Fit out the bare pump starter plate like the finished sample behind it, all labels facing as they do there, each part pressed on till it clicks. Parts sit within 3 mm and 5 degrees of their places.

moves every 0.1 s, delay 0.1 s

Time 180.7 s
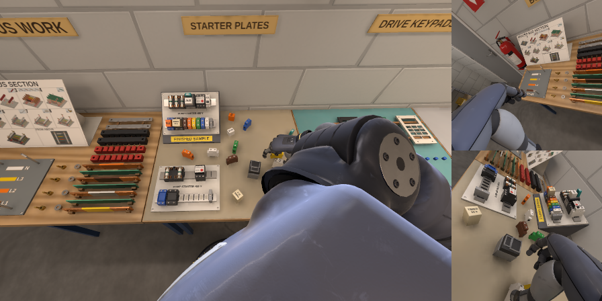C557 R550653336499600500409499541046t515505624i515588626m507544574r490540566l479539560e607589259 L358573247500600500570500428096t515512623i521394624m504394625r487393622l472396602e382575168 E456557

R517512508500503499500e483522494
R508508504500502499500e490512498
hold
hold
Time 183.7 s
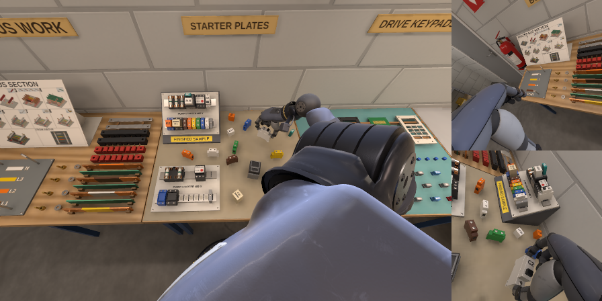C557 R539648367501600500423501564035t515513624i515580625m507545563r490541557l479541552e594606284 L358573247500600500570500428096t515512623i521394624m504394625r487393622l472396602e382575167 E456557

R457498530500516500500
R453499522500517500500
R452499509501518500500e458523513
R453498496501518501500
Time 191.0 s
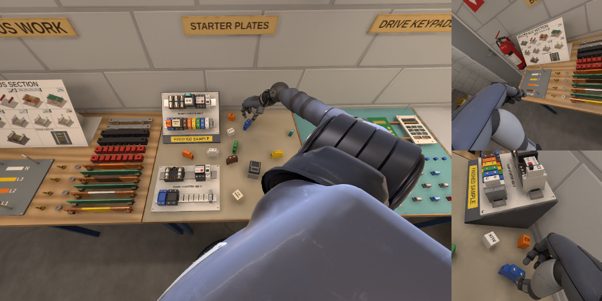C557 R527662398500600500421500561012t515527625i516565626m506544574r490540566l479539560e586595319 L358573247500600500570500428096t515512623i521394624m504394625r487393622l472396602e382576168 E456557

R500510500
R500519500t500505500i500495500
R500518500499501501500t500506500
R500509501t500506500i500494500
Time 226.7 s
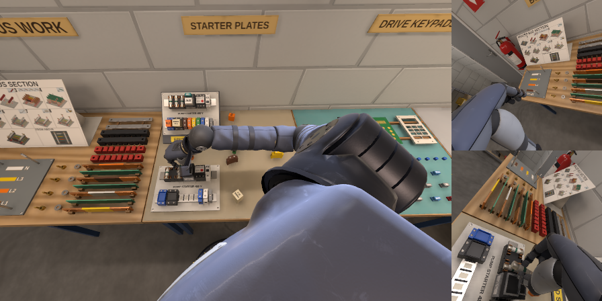C557 R455651327500600501402500521001t516536624i517558625m506545563r490543556l478542551e560607325 L358573247500600500570500428096t515512623i521394624m504394625r487393622l472396602e382575168 E456557

R478518505500484500500
R481525504500486501500
R488527503500491501500t504517494
R494521501500496500500
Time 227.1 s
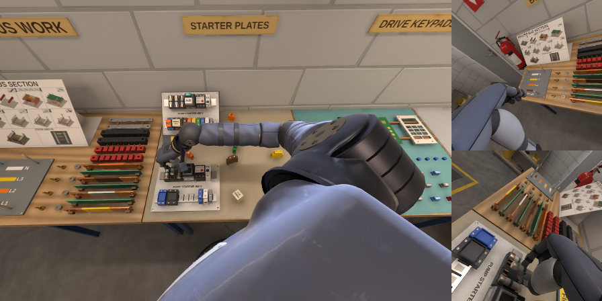C557 R446659329500600500400500499001t516536624i517558625m506545563r490543556l478542551e550607329 L358573247500600500570500428096t515512623i521394624m504394625r487393622l472396602e382575168 E456557

R499513500
hold
hold
hold
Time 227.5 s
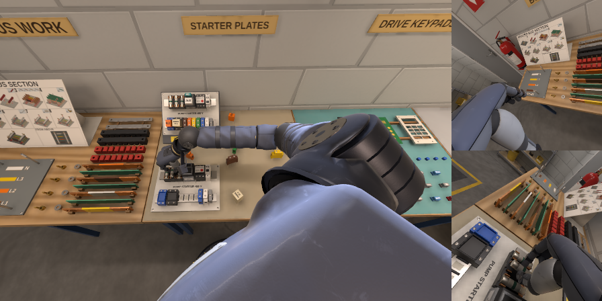C557 R445664329500600500400500497001t518536624i517558625m506545563r490543556l478542551e548608328 L358573247500600500570500428096t515512623i521394624m504394625r487393622l472396602e382575168 E456557

R500503501501497501500
R500506501503495501500
R500506501
R500504500501498500500t501517494
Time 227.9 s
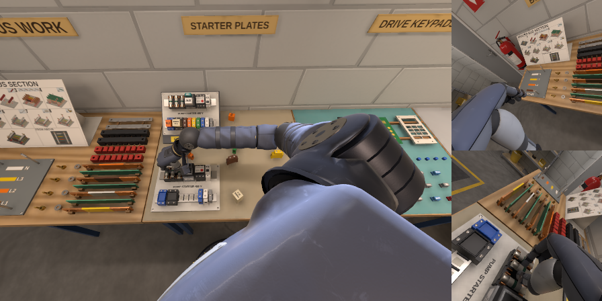C557 R445666329500600503400500492001t518536624i517558625m506545563r490543556l478542551e548608328 L358573247500600500570500428096t515512623i521394624m504394625r487393622l472396602e382575168 E456557

R500503498
R500501496
R501501495
R501501496t501513496i501489496
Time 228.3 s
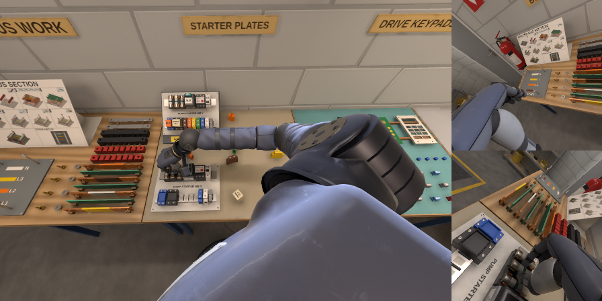C557 R445667328500600503400500491001t517536624i517558625m506545563r490543556l478542551e548608328 L358573247500600500570500428096t515512623i521394624m504394625r487393622l472396602e382575168 E456557

Rt500504499i500496499
Rt500499500i500501500
Rt501498500i501502500
hold
R500501499
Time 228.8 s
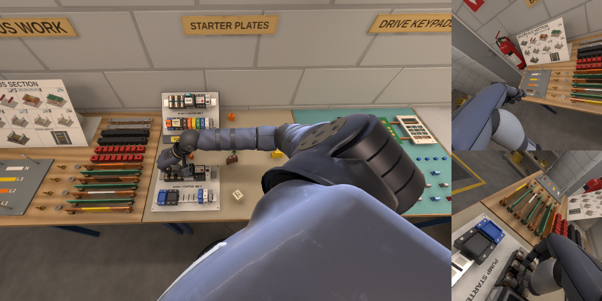C557 R445667328500600503400500491004t516534624i516561625m506545563r490543556l478542551e548609327 L358573247500600500570500428096t515512623i521394624m504394625r487393622l472396602e382575168 E456557

R500500500i500499500
R501495502
R501491504t499499500i499498500m500499511r500498510l501497509
R500492504t499502499
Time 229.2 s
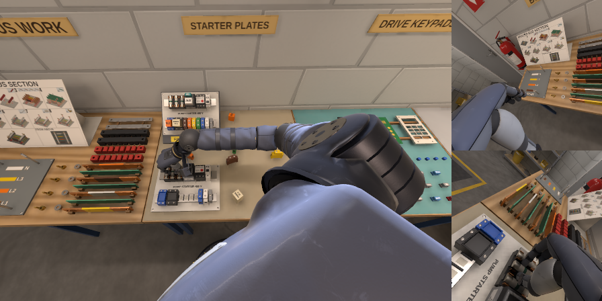C557 R445666328500600503400500491004t517534624i517561625m506545563r490542556l478541551e548608328 L358573247500600500570500428096t515512623i521394624m504394625r487393622l472396602e382575168 E456557

Rt499509497i500492497m500499507r500499506l501499505
Rt501515495i502487495m500500498r500501498l500501498
Rt499501501i500498501m500500501r500500501l500500501
Ri499503503l500500502
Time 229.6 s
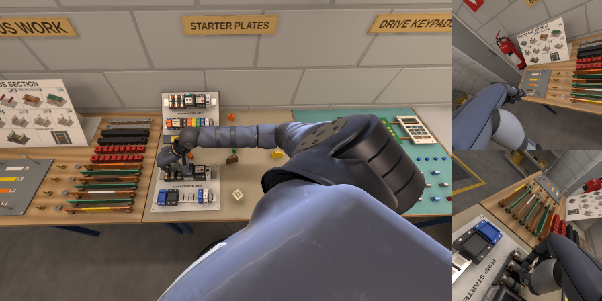C557 R445664329500600503400500491000t516542622i517553623m507544571r490541563l479539557e548608328 L358573247500600500570500428096t515512623i521394624m504394625r487393622l472396602e382575168 E456557

Rt499497502i499502502r500499503
Rt500502501i500496500
hold
Rt500504500i501495500
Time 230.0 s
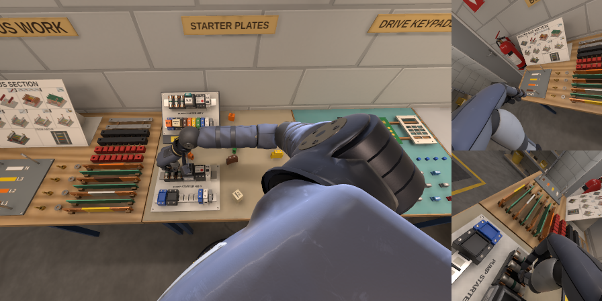C557 R445664329500600503400500491000t515539624i516555626m506544574r490540566l478539560e548608328 L358573247500600500570500428096t515512623i521394624m504394625r487393622l472396602e382575168 E456557

R501501500t500503499i501496499
R501506500t501510497i502489496m500500498r500500498l500500498
R502512500t502516494i503483493m500500497r500500497l501500497
R503515499t501514495i502485494m500500497
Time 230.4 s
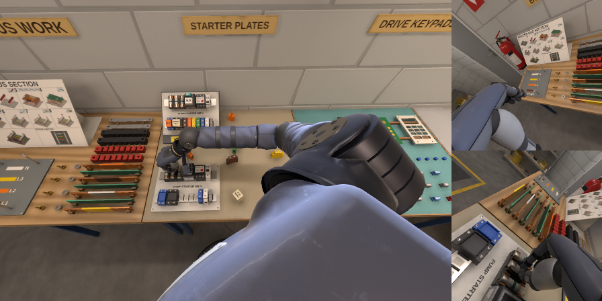C557 R445665329499600503400499491000t515541624i517552626m506544573r490540565l478539559e548608328 L358573247500600500570500428096t515512623i521394624m504394625r487393622l472396602e382575168 E456557

R503517499t500508497i500491497m500500497r500500497l501501497
R503515499t500506498i500492497m500500497r500500497
Rm500500497r500501498
hold
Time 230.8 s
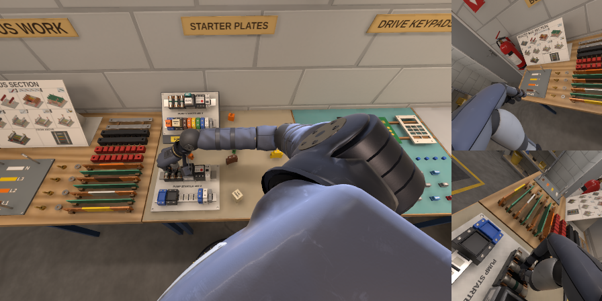C557 R444667329498600504400498491000t514541624i516552626m506544569r490540561l479540555e547609328 L358573247500600500570500428096t515512623i521394624m504394625r487393622l472396602e382576169 E456557

hold
R503507500t501504499i501496499m500500501
R502501500t500501500i500500501m500500501
R501500500t500498500i500501500
R501498500t500497500i500502499
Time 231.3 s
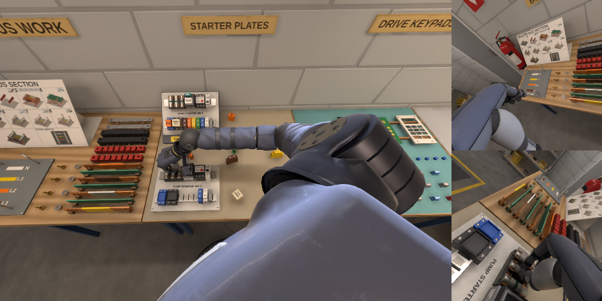C557 R445666329499600503400499491000t515541624i517553626m506544569r490541561l479540555e548608328 L358573247500600500570500428096t515512623i521394624m504394625r487393622l472396602e382575168 E456557

R501492500i499503500
R502484500t500503500i500500499
R505469501t500495500i498513501m500500502r500499502l500499501
R511459503499499500500t500486500i498519500m500500503r500500502l500499502
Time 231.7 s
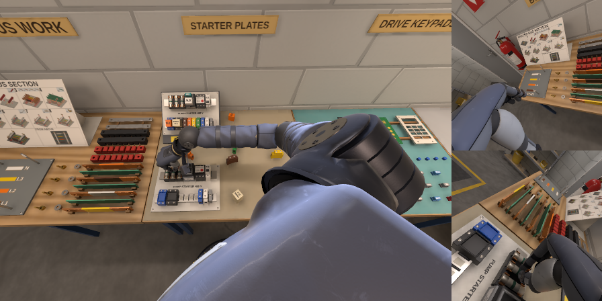C557 R445663329500600503400500491000t514538624i517551625m506544569r490541561l479540555e548607329 L358573247500600500570500428096t515512623i521394624m504394625r487393622l472396602e382575168 E456557

R524463508499497500500t501477500i499525500m500500504r500500502l500499503
R537475511499495500500t501474500i500525499r500500502l500500502
R545488513499495500500m500500502r500500502l500500502
R548498513499494500500r500500502
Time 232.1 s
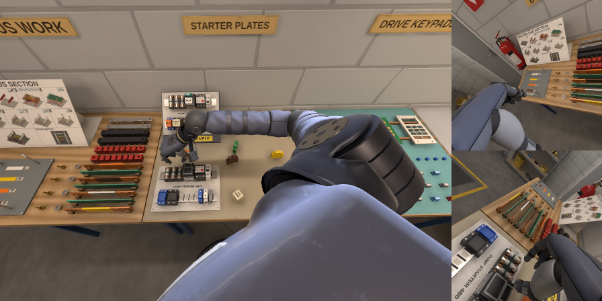C557 R455648332499600502401500487027t515518625i515577626m507544573r490540564l479539558e559599334 L358573247500600500570500428096t515512623i521394624m504394625r487393622l472396602e382575168 E456557

R548506514499494499500m500500501r500500502
R547509514499494499500
R547511514499494500500
R547512514500494500500
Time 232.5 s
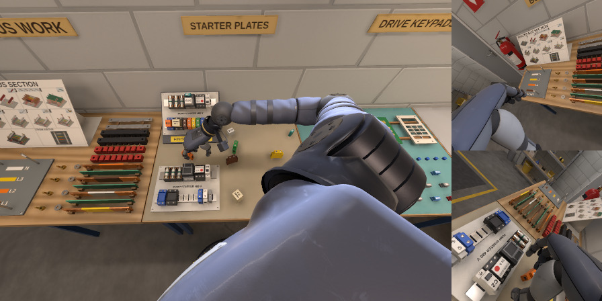C557 R475649337500600501402500479042t515508624i515585625m506544574r490540566l479539559e575586334 L358573247500600500570500428096t515512623i521394624m504394625r487393622l472396602e382575168 E456557

R547513514500495500500
R546514513499495499500
R541515512499495499500
R535516511500495500500
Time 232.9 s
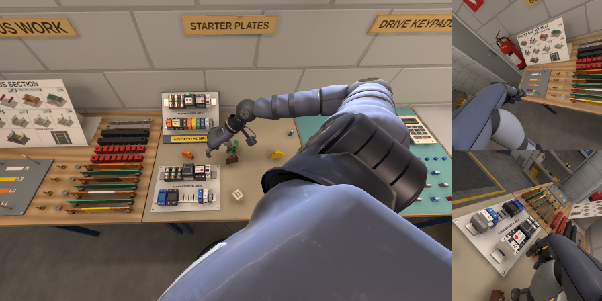C557 R495655343500600501404500472042t515508624i515585625m506544574r490540566l479539559e586574333 L358573247500600500570500428096t515512623i521394624m504394625r487393622l472396602e382575168 E456557

R526516508500496500500
R516514504
R507509502
hold
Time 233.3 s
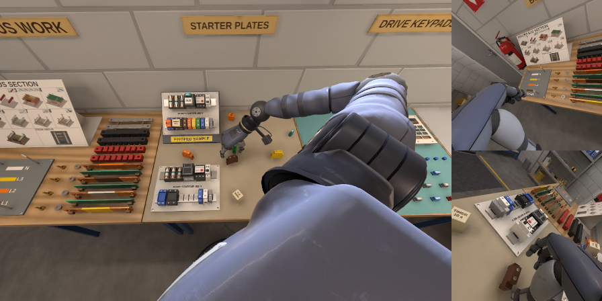C557 R506661346499600500406500467042t515508624i515585625m506544574r490540566l479539559e589571331 L358573247500600500570500428096t515512623i521394624m504394625r487393622l472396602e382575168 E456557

hold
hold
R499509499500499499500
R499518499
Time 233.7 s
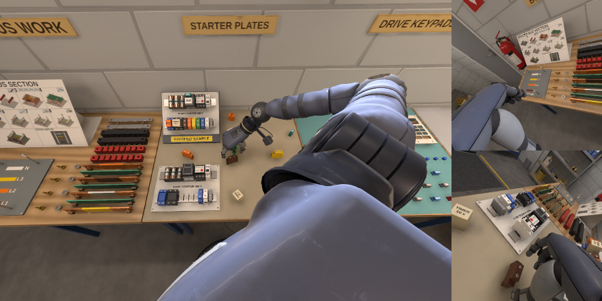C557 R507662347500600500406500466042t515508624i515585625m506544574r490540566l479539559e590571331 L358573247500600500570500428096t515512623i521394624m504394625r487393622l472396602e382575168 E456557

R500521499
R501518500t500504500i500496500
R500514500t500505500i500495500
R500509499t500505500i500495500
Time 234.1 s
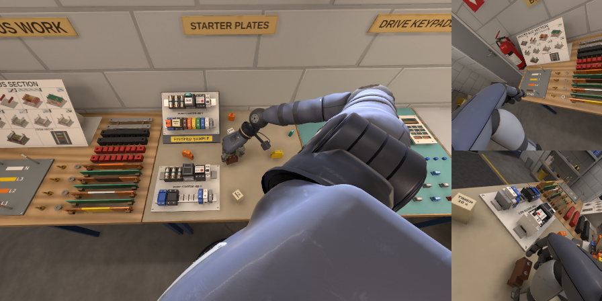C557 R507670346500600500406500466039t515510624i515584625m506544574r490540566l479539559e587578330 L358573247500600500570500428096t515512623i521394624m504394625r487393622l472396602e382575168 E456557

R500505500t500504500i500495500
R500503500t500503500i500495500
R500501500t500503500i499500500
Rt500499500i500501500
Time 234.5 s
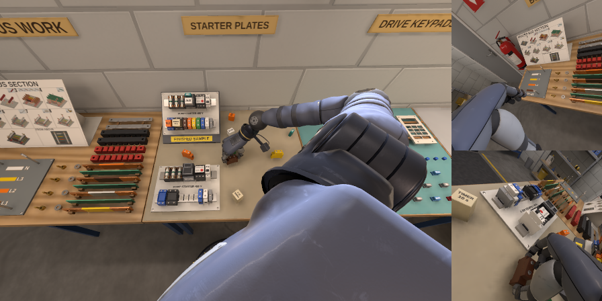C557 R507673346500600500406501466033t515514625i515580626m506544574r490540566l479539559e587580330 L358573247500600500570500428096t515512623i521394624m504394625r487393622l472396602e382575168 E456557

Rt500505499i500493499r500500499
Rt500512498i501486498m500500497r500500497l500500498
Rt501517497i502481497l501500497
Ri502484498m500500497r500500497
Rt501518497i502482497m500500497r500500497l501501498
Rm500500497r500500497l501500498
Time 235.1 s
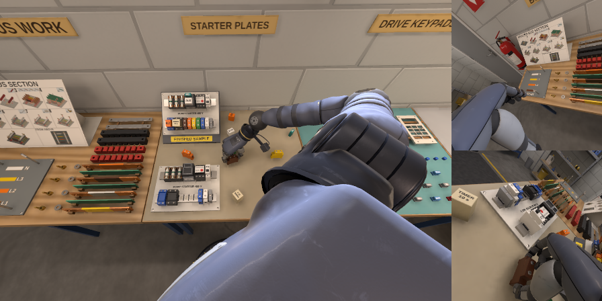C557 R507673346501600500406501466030t515515624i515577625m507544571r490540563l479539557e587580329 L358573247500600500570500428096t515512623i521394624m504394625r487393622l472396602e382575168 E456557

Rm500500497r500500497l500500498
R500499500
R500495500m500500497r500500497l500500498
R500488500499500500500
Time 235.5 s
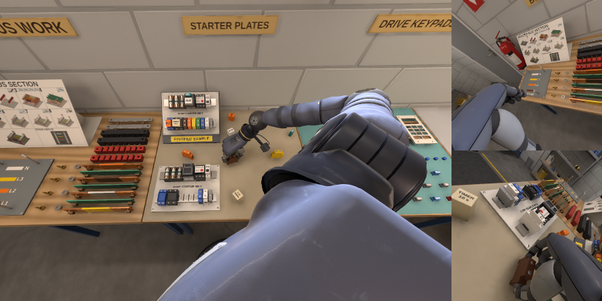C557 R507673346501600500406501466030t515516624i515577625m507544568r491540560l479540554e587580329 L358573247500600500570500428096t515512623i521394624m504394625r487393622l472396602e382575168 E456557

R498472498499498500500
R494457496500496500500m500501497r499501499l500501499
R486456490500491500500
R479464482500486500500
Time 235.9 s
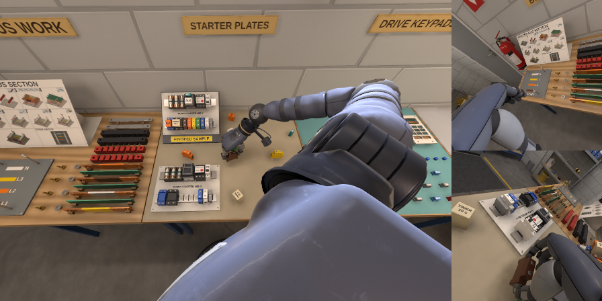C557 R505662346500600500407500463030t515516624i515577625m507544565r490540558l479540553e589573331 L358573247500600500570500428096t515512623i521394624m504394625r487393622l472396602e382575168 E456557

R475475479500483500500r500501499l500501499e488508507
R474484478500482500500e482517507
R473491478499481500500e478524506
R473495478499481500500r500502499
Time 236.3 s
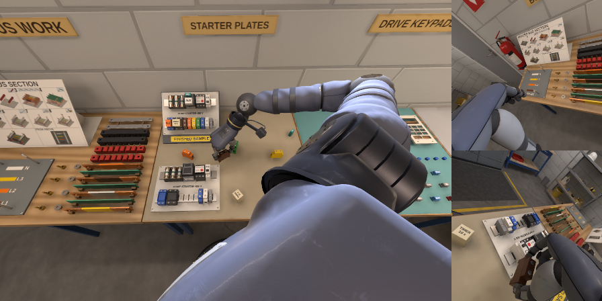C557 R496650338501600500418501443030t515516624i515577625m507545563r490541557l478541551e585574334 L358573247500600500570500428096t515512623i521394624m504394625r487393622l472396602e382575168 E456557

R474498479500481501500
R474499478500482500500
R473499478500482500500
R473499478500482500500
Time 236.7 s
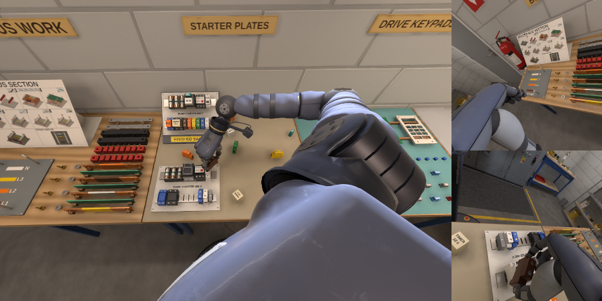C557 R485649328500600500437500422030t515516624i515577625m507545563r490543556l478541551e573586336 L358573247500600500570500428096t515512623i521394624m504394625r487393622l472396602e382576168 E456557

R474500478500481500500
R474500478499481500500
R473500478500482500500
R473502478500482500500
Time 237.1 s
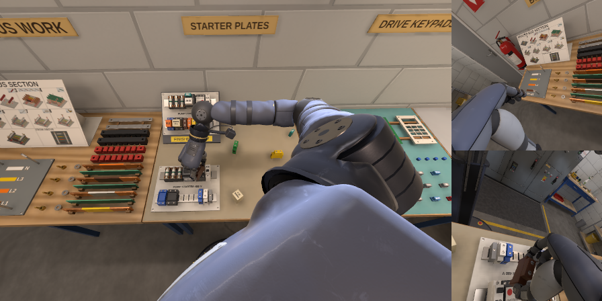C557 R473649319500600500461500408030t515516624i515577625m507545563r490543556l478541551e557594337 L358573247500600500570500428096t515512623i521394624m504394625r487393622l472396602e382576168 E456557

R474505478500482500500
R474508478500482500500
R476515479500483501500
R479522481500485501500
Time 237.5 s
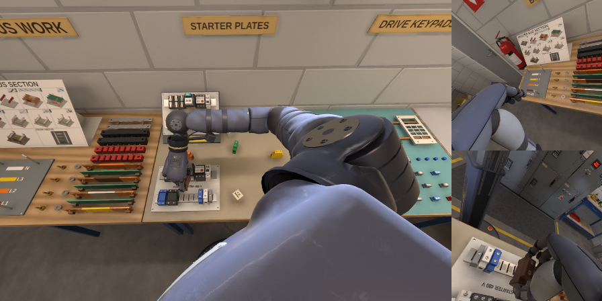C557 R462651310500600500486500401030t515516624i515577625m507545563r490543556l478541551e539600336 L358573247500600500570500428096t515512623i521394624m504394625r487393622l472396602e382575168 E456557

R486523488500490500500
R493520494500495500500
R498513498
hold
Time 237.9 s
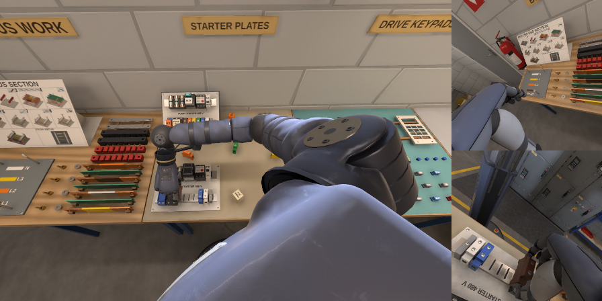C557 R456660304500600500502500400030t515516624i515577625m507545563r490543556l478541551e529604333 L358573247500600500570500428096t515512623i521394624m504394625r487393622l472396602e382575168 E456557

hold
hold
R499506500500500499500
R499512499500500498500
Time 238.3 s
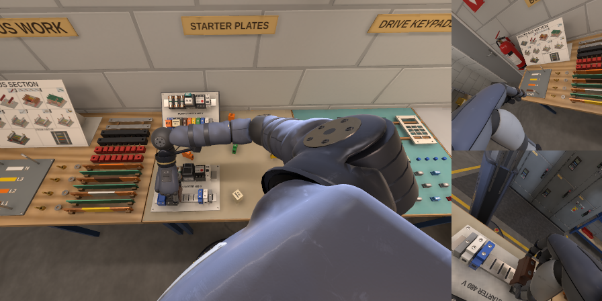C557 R455661304500600500502500400030t515516624i515577625m507545563r490543556l478541551e528604332 L358573247500600500570500428096t515512623i521394624m504394625r487393622l472396602e382576168 E456557

R499514499500500498500
R500514500
R500512500
R500510500
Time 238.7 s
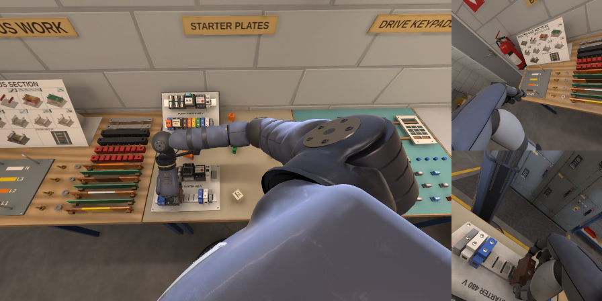C557 R455667304502600500502500400030t515516624i515577625m507545563r490543556l478541551e527606330 L358573247500600500570500428096t515512623i521394624m504394625r487393622l472396602e382576168 E456557

R500508500
R501507500
R501505500
hold
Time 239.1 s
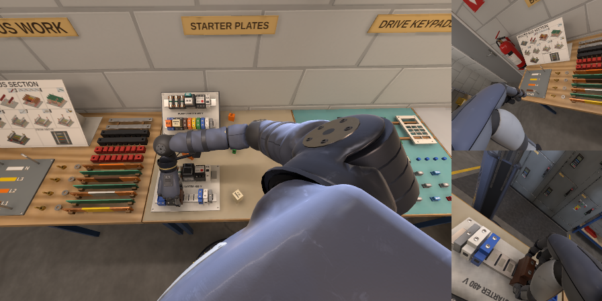C557 R455670304502600500502500400030t515516624i515577625m507545563r490543556l478541551e526607329 L358573247500600500570500428096t515512623i521394624m504394625r487393622l472396602e382576168 E456557

hold
hold
R501506501t502522496i502479495
R501508501t503533492i504468491
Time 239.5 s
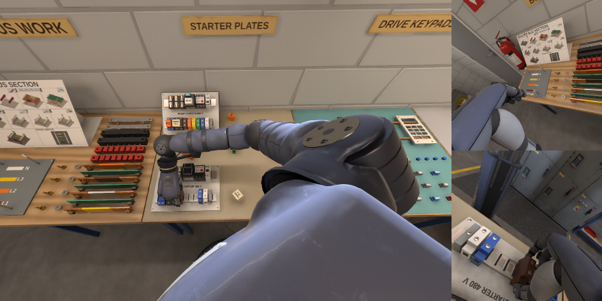C557 R455670304502600500502500400030t515516624i515577625m507545563r490543556l478541551e526607329 L358573247500600500570500428096t515512623i521394624m504394625r487393622l472396602e382576168 E456557

R502511500t503534491i504467490
R502514500t503535490i504466490
R502514501
hold
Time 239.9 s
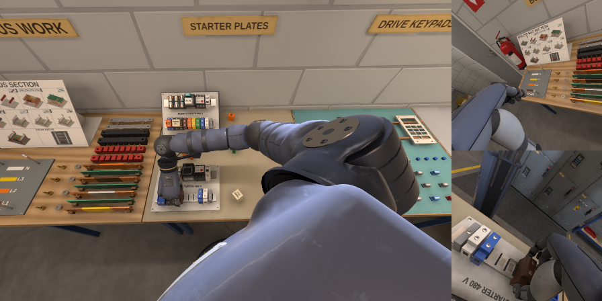C557 R455671304501600500502500400030t515516624i514576625m507545563r490543556l478541551e525607330 L358573247500600500570500428096t515512623i521394624m504394625r487393622l472396602e382576168 E456557

R501513501500500499500
hold
R501512500t502527494i504474494
R501506500t500509499i501491499
R500500500t500499500i500501500
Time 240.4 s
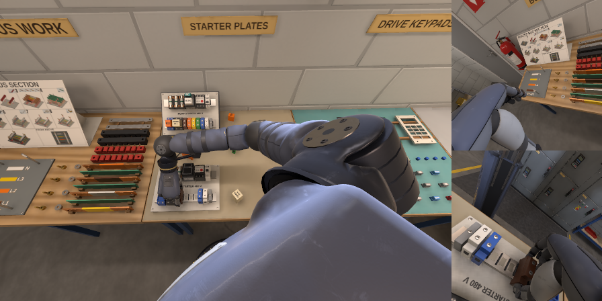C557 R454671304501600500503500400030t515516624i514576625m507545563r490543556l478541551e525607330 L358573247500600500570500428096t515512623i521394624m504394625r487393622l472396602e382576168 E456557

R499499501t500498500i500502500
R499497501t500497500i500503500
R500491500t500496500i500503500
R502482501t500496500i500504500m500499504r500499502l500499502e503492508
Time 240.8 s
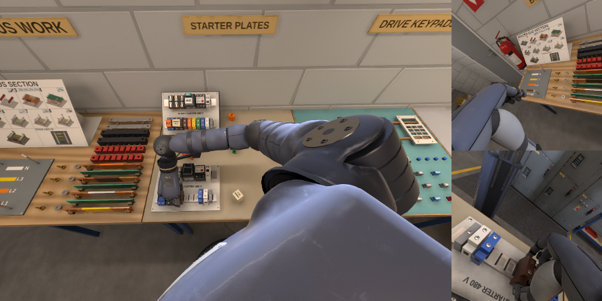C557 R455670304502600500503500400034t515513624i514579625m507545563r490543556l478541551e526607329 L358573247500600500570500428096t515512623i521394624m504394625r487393622l472396602e382575168 E456557

R506469506500501500500t500496500i501505500m500499506r500498506l500499503
R511460512500502500500i501504501m500500506r500499505
R521464522500503500500t500499501m500500506r500499503l501499505
R530475531500504500500m500500505r500500502
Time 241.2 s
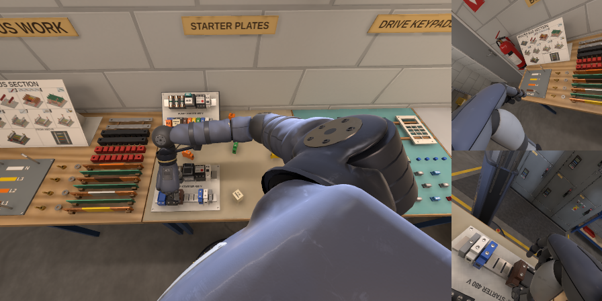C557 R457659306502600500501500400041t515509624i514584625m507544568r490541561l478540554e530603334 L358573247500600500570500428096t515512623i521394624m504394625r487393622l472396602e382576168 E456557

R534487537500505500500m500500504r500500502l500500503
R536496538499505500500r500500502l500500502
R536502539499506500500r500500502
R536504539500506500500r500500502
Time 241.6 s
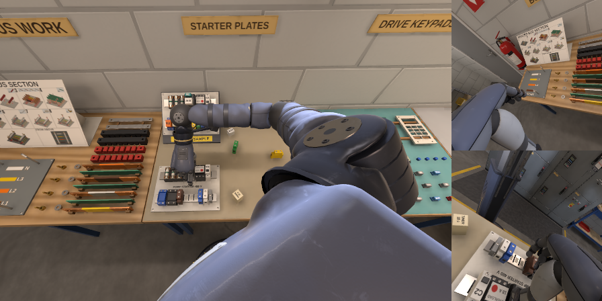C557 R471652321501600500495500400041t515508625i515585626m507544573r490541563l478540558e545596339 L358573247500600500570500428096t515512623i521394624m504394625r487393622l472396602e382576168 E456557

R536505539500505500500r500500502l500500501
R536505538500505500500
R536506538500505500500r500499501
R536506539501505500500
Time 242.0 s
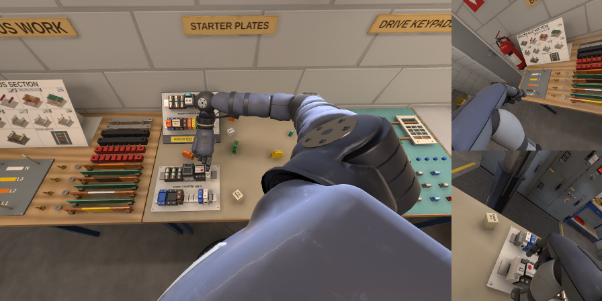C557 R486653337501600499486500401041t515508625i515585626m507544574r490541565l478540559e558591340 L358573247500600500570500428096t515512623i521394624m504394625r487393622l472396602e382576168 E456557

R536507538501505500500
R535508538500505500500e514488501
R533510535500505500500
R529511532500505500500
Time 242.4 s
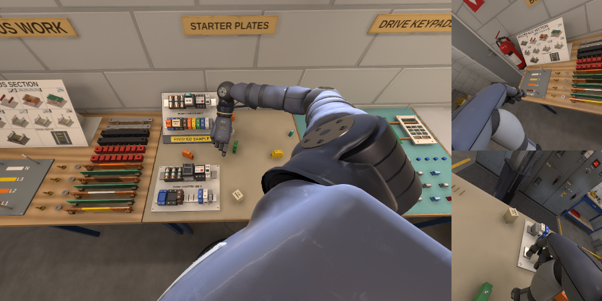C557 R501656353500600500479500402041t515508625i515585626m507544574r490540566l478540559e566586340 L358573247500600500570500428096t515512623i521394624m504394625r487393622l472396602e382575168 E456557

R521513523500503500500
R512513514
R505508506501501500500
hold
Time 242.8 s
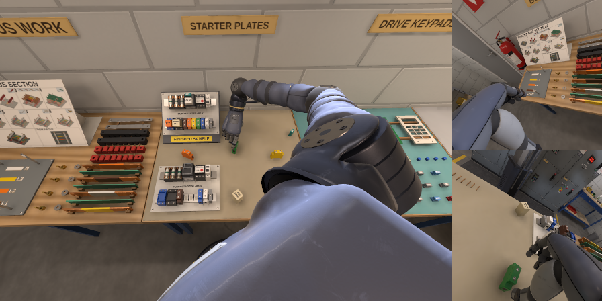C557 R510661364500600499474499403041t515508625i515585626m507544574r490540566l478540559e566585340 L358573247500600500570500428096t515512623i521394624m504394625r487393622l472396602e382575168 E456557

hold
hold
R501510500
R501519500
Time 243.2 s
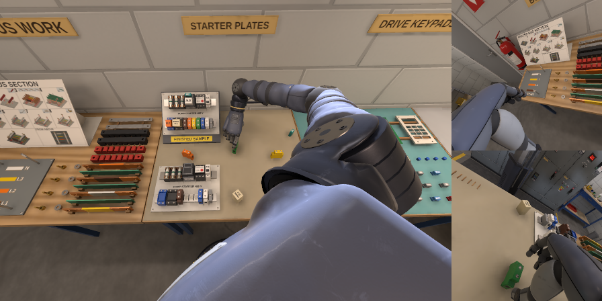C557 R511662364500600500473500404041t515508625i515585626m507544574r490540566l478540559e566585340 L358573247500600500570500428096t515512623i521394624m504394625r487393622l472396602e382575168 E456557

R500521499
R500518499t500502500i500497500
R500514499t500503500i500496500
R500510500
